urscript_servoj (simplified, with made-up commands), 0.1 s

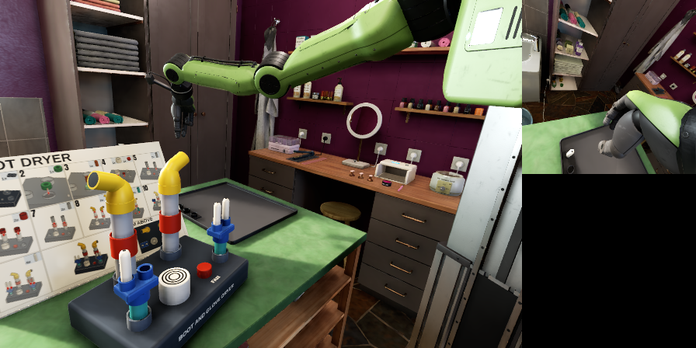R joints 46 49 39 -82 71, 471 -701 262, 5 4 -100, -27 -96 -5, 29, tips 15 24 125, 24 69 126, 7 69 126, -10 40 66. Torso joints 891. Base. Camera 521 273 431, -32 -90 -30, -95 31 7
servoj([0.8081, 0.8470, 0.6769, -1.4250, 1.2442])
rq_move(177)
set_thumb([0.015, 0.024, 0.125])
set_index([0.024, 0.069, 0.126])
set_middle([0.007, 0.069, 0.126])
set_ring([-0.010, 0.040, 0.066])
set_torso([0.891])
set_base([0.000, 0.000, 0.0000])

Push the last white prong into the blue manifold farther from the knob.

servoj([0.8128, 0.8489, 0.6763, -1.4267, 1.2397])
set_thumb([0.015, 0.025, 0.124])
set_index([0.024, 0.068, 0.126])
set_torso([0.879])
set_base([0.000, 0.000, -0.0001])
